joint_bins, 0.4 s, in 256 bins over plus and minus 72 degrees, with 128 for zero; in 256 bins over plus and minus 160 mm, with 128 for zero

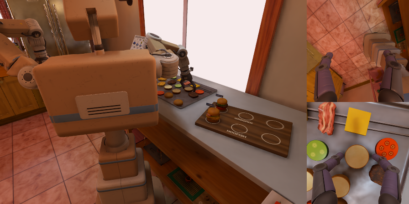R joints 104 -11 114 102 50 -5 -37, 412 -514 22, 21 -28 -94, -80 -60 0, 73, tips 0 -46 146, 0 45 147. L joints -22 136 38 115 -74 39 -124, 330 370 209, 0 0 -100, 0 -100 0, 126, tips 0 75 146, 0 -74 147. Torso joints 481. Base. Camera -713 -129 572, 87 -9 -49, -13 -99 -5

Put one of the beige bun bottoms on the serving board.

128 128 128 128 128 128 128 137 128 132 128 128 124 128 128 128 128 128 128 128 128 255 128 128 128 128 128 128 128 128 128 128
